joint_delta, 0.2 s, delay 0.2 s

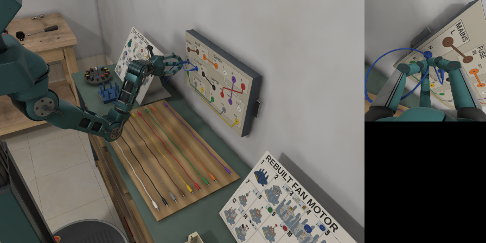R joints -20 36 110 20 -78 68, 683 202 1139, 99 1 -15, 6 -93 36, 0, tips 0 -3 152, 12 7 151, -6 4 154. Torso joints 624. Base. Camera 119 -835 1766, 38 67 -63, 88 -48 2

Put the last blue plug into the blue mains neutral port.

R503507480504511495515t500521486i477487483m530483475 B500500500
